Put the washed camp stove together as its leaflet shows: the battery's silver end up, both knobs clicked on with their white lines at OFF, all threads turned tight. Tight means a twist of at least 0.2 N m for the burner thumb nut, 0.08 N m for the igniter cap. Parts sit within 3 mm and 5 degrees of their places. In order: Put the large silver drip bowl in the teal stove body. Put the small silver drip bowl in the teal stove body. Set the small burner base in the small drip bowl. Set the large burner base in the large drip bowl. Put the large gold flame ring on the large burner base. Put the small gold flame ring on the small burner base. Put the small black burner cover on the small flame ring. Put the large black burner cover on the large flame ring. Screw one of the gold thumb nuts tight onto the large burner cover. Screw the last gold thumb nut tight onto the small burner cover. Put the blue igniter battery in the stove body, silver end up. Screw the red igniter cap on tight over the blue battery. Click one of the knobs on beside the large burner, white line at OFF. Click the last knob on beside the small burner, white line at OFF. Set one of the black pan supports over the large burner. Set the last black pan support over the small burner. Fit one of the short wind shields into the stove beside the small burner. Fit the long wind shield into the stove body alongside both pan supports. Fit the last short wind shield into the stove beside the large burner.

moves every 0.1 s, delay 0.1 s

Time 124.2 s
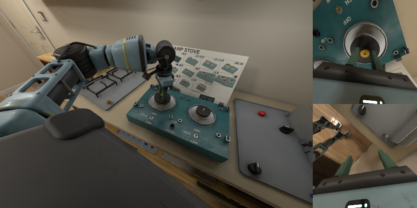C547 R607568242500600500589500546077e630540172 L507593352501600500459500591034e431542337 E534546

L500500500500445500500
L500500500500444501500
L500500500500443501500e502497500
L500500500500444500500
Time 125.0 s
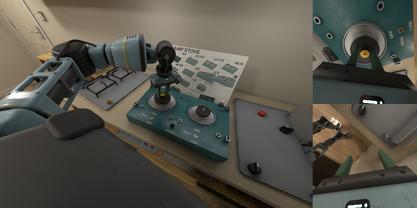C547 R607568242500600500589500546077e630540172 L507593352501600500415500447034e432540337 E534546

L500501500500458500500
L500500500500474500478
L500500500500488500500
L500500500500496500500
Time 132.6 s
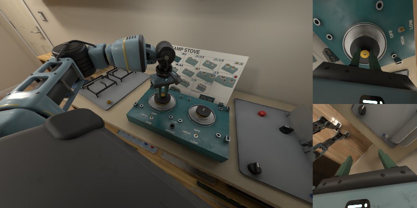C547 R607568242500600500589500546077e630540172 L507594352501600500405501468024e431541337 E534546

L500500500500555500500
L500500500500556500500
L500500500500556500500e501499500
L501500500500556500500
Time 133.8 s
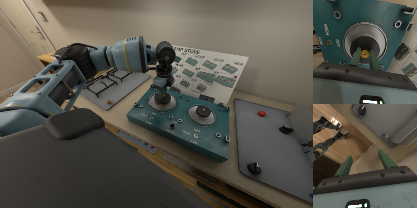C547 R607569242500600500589500546077e630540172 L507594352500600500560500580024e432543337 E534546

L501500499500555500500
L501500499500556500500
L501500499500556500500
L500500499500555500500
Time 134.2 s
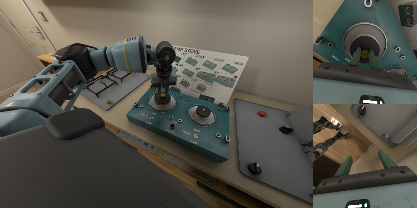C547 R607568242500600500589500546077e630540172 L507594352500600500600500508024e432543337 E534546

L500500499500556500500e500499500
L500500499500556500500
L500500499500556500500
L500500499500555500500
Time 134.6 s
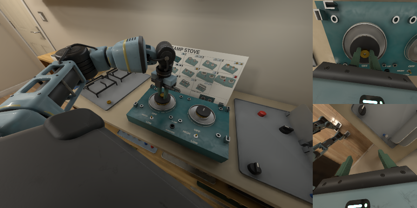C547 R607568242500600500589500546077e630540172 L507594352500600500572500431024e431543337 E534546

L500500499500541500500
L500500499500518500500
L500500500500504500500
hold
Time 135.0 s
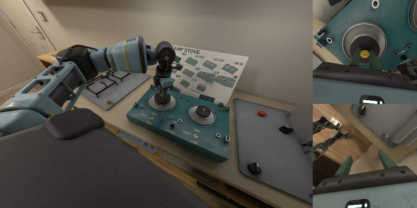C547 R607568242500600500589500546077e630540172 L507594352500600500532500405024e431544337 E534546

L500500500500500500510
hold
hold
L500500500500485500500e500497500
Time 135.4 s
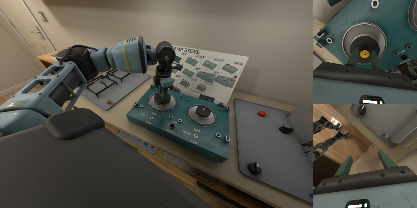C547 R607568242500600500589500546077e630540172 L507594352500600500532500405034e432544337 E534546

L500500500500462500500
L500500500500448500500
L500500500500445500500
L500500500500444500500e500497500
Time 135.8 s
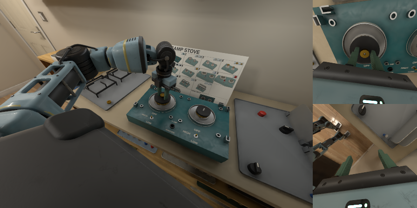C547 R607568242500600500589500546077e630540172 L507594352500600500579500439034e432544337 E534546

L500500500500443500500
L500500500500444500500
L500500500500444500500
L500500500500443500500e500498500
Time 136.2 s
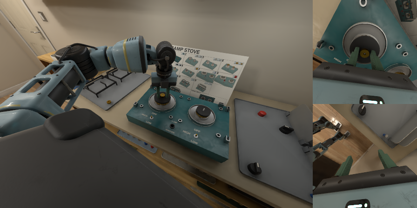C547 R607568242500600500589500546077e630540172 L507594352500600500598500519034e432543337 E534546

L500500500500444500500
L500500500500445500500
L500500500500444500500
L500500500501443500500e498496499
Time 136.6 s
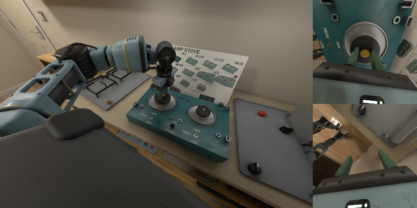C547 R607568242500600500589500546077e630540172 L507594352500600500550500587034e432543337 E534546

L500500500501444500500
L500500500500445500500
L500501500500444500500
L500500500500444500500e499497500
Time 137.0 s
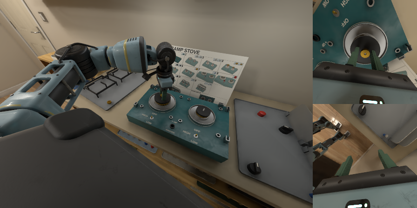C547 R607569242500600500589500546077e630540172 L507594352500600500467500594034e432542337 E534546

L499500500500444500500
L500500500500444500500
L500500500500444500500
L500501500500444500500
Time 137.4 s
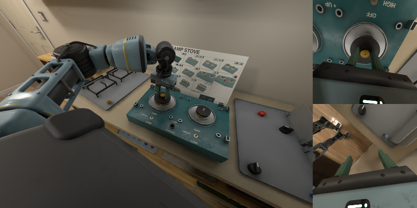C547 R607568242500600500589500546077e630540172 L507594352500600500407500537034e431541337 E534546

L500500500500444500500e501497500
L500500500500444500500
L500500500500444500500
L500500500500444500500e501497500
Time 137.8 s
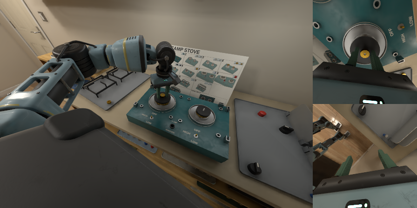C547 R607568242500600500589500546077e630540172 L507594352501600500411501455034e431541337 E534546

L500500500500451500500
L500500500500468500500
L500500500500483500478
L500500500500493500500
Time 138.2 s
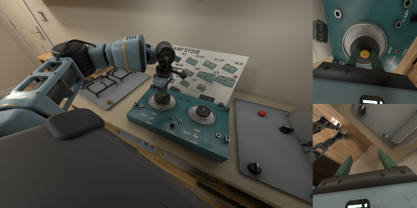C547 R607568242500600500589500546077e630540172 L507594352501600500453501412034e431540337 E534546

hold
hold
hold
hold
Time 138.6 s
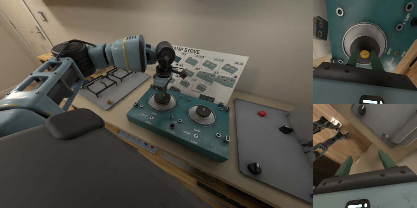C547 R607568242500600500589500546077e630540172 L507594352501600500456501410032e431540337 E534546

hold
hold
L500500500500511500490
L500500500500533500500
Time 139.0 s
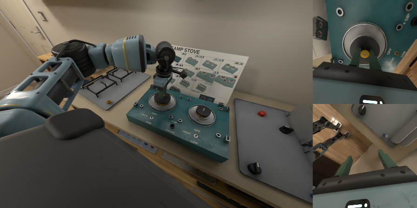C547 R607568242500600500589500546077e630540172 L507594352501600500454501411024e431540337 E534546

L500500500500549500500
L500500500500554500500e501499500
L500500500500555500500
L500500500500556500500
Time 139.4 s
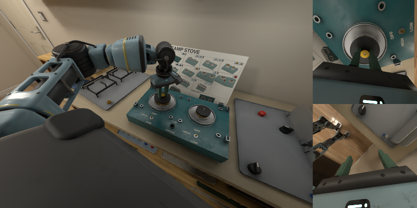C547 R607568242500600500589500546077e630540172 L507594352501600500407501464024e431541337 E534546

L500500500500556500500
L500500500500555500500
L500500500500556500500e501499500
L500500500500555500500
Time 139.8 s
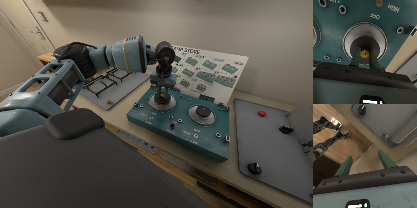C547 R607568242500600500589500546077e630540172 L507594352501600500411501546024e431542337 E534546

L501500500500556500500
L501500500500556500500
L501500500500555500500
L501500500500556500500e500499500
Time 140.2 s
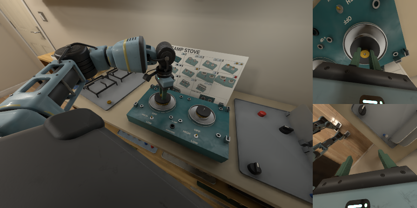C547 R607569242500600500589500546077e630540172 L507594352500600500476500597024e432542337 E534546

L501500500500556500500
L501500500500556500500
L501500500500556500500
L501500500499556500500
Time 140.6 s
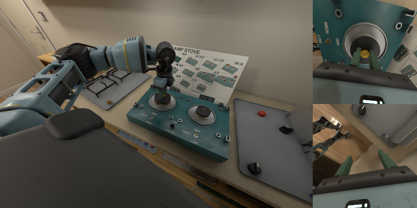C547 R607568242500600500589500546077e630540172 L507594352500600500557500582024e432543337 E534546

L501501499499555500500e500499500
L501501499500555500500
L501501499500556500500
L500501499499556500500
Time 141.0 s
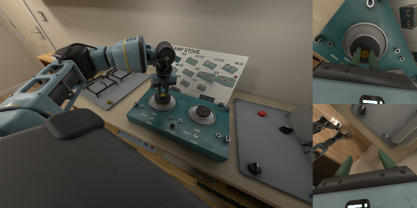C547 R607568242500600500589500546077e630540172 L507594352500600501599500513024e432543337 E534546

L500501499499556500500
L500501499500556500500e500499500
L500501499500556500500
L500501499500556500500
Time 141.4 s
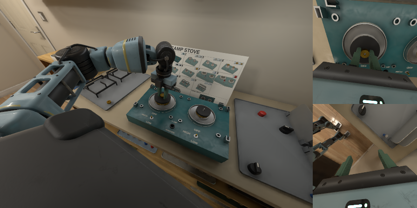C547 R607568242500600500589500546077e630540172 L507594352501600500575500434024e431543337 E534546

L500501499500544500500
L500501500500523500500
hold
hold
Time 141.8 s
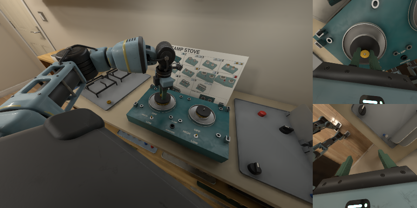C547 R607568242500600500589500546077e630540172 L507594352501600500532500405024e431544337 E534546

hold
L500501500500500500510
hold
hold
L500501500
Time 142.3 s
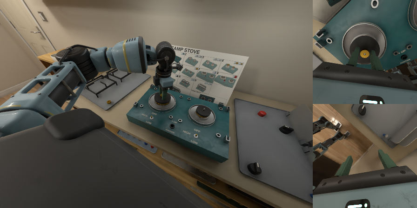C547 R607568242500600500589500546077e630540172 L507594352501600500532500405034e431544337 E534546

L500501500500489500500
L500501500500467500500e500497500
L500501500500450500500
L500501500500444500500
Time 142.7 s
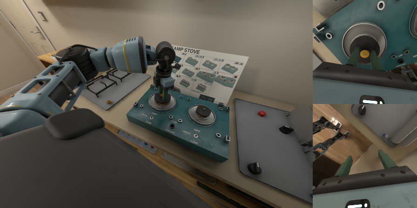C547 R607568242500600500589500546077e630540172 L507594352500600500552500415034e431543337 E534546

L500501500500443500500
L500501501500444500500e500498500
L500501501500444500500
L500501501500444500500
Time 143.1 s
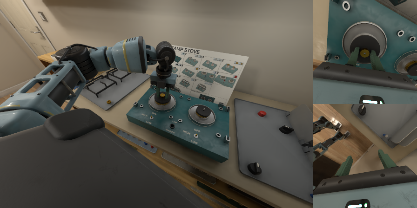C547 R607568242500600500589500546077e630540172 L507594352500600500599500483034e431543337 E534546

L500501500500444500500
L500501500500444500500e501498500
L500501500500443500500
L500501500500444500500
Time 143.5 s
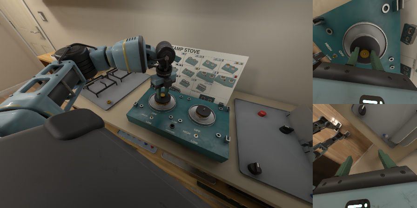C547 R607568242500600500589500546077e630540172 L507594352500600500578500563034e432542337 E534546

L500501500500444500500
L500501500500443500500e501498500
L499501500500444500500
L499501500500444500500
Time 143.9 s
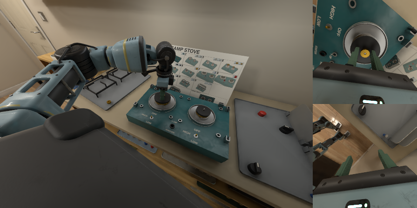C547 R607568242500600500589500546077e630540172 L507594352500600500503500600034e432542337 E534546

L500501500500444500500e500498500
L500501500500444500500
L500501500500444500500
L501501500500444500500
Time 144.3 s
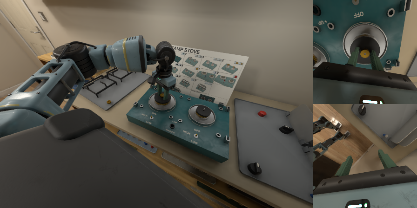C547 R607568242500600500589500546077e630540172 L507594352500600500427500568034e431541337 E534546

L500501500500444500500e501497500
L500501500500445500500
L500501500500444500500
L500501501500444500500
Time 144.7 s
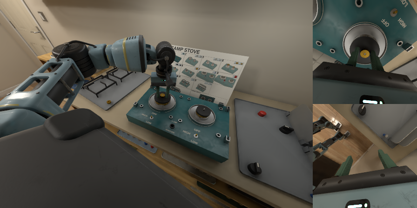C547 R607568242500600500589500546077e630540172 L507594352500600500400500490034e431541337 E534546

L500501501500443500500e501498500
L500501500500448500500
L500501500500464500500
L500501500500480500478
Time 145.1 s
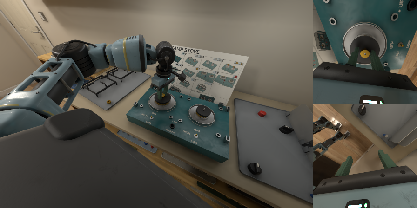C547 R607568242500600500589500546077e630540172 L507594352500600500440501420034e431540337 E534546

L501501500500491500500
hold
hold
L500501500500508500490
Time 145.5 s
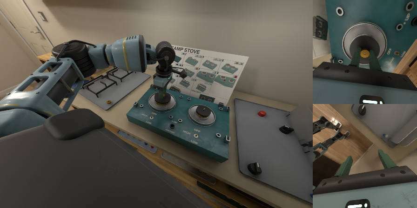C547 R607568242500600500589500546077e630540172 L507594352500600500456500410024e431540337 E534546

L500501500500529500490
L500501500500548500500e501499500
L500501500500555500500
L500501500500556500500
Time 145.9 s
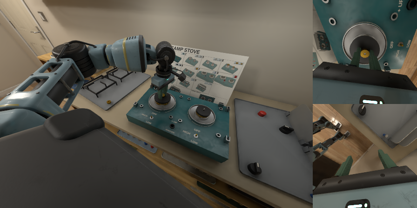C547 R607568242500600500589500546077e630540172 L507594352500600500426501433024e431541337 E534546

L500501500500556500500
L500501500500557500500
L500501500500556500500e501499500
L500501500500556500500
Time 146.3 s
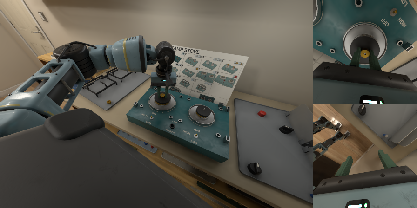C547 R607568242500600500589500546077e630540172 L507594352500600500401500512024e431542337 E534546

L500501500500556500500
L500501500500555500500
L500501500500556500500
L500501500500556500500e500499500
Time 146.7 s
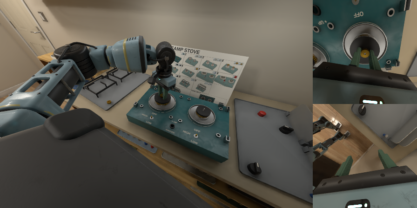C547 R607569242500600500589500546077e630540172 L507594352500600500442500582024e431542337 E534546

L500501500500556500500
L500501500500555500500
L500501500500555500500
L500501500500556500500
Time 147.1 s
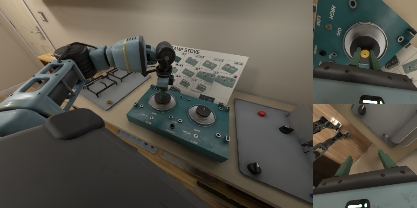C547 R607568242500600500589500546077e630540172 L507594352500600500523500597024e431542337 E534546

L500501500500556500500e500500500
L500501500500556500500
L500501500500556500500
L500501500500557500500
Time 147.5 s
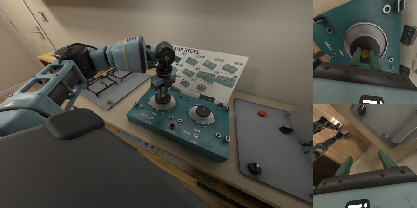C547 R607568242500600500589500546077e630540172 L507594352500600500588499548024e431543337 E534546

L500501500500557500500
L500501500500549500500e501498500
L500501500500529500500
hold
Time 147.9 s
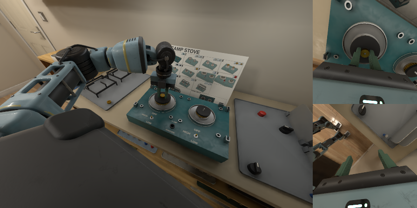C547 R607569242500600500589500546077e630540172 L507594352500600500595500470025e431543337 E534546

hold
L501501500500514500500
L501501500500529500500
L500501500500534500500
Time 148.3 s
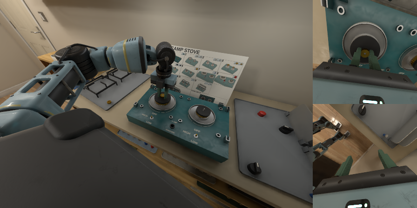C547 R607569242500600500589500546077e630540172 L507594352500600500589500455023e431543337 E534546

L500501500500533500500
L500501500500522500500
L501501500500509500500
hold
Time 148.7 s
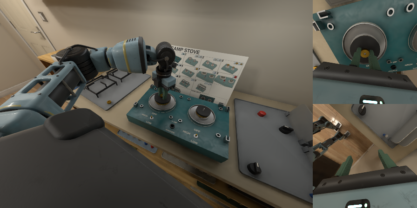C547 R607569242500600500589500546077e630540172 L507594352500600500564500423023e431544337 E534546

hold
L500501500500502500515
hold
hold
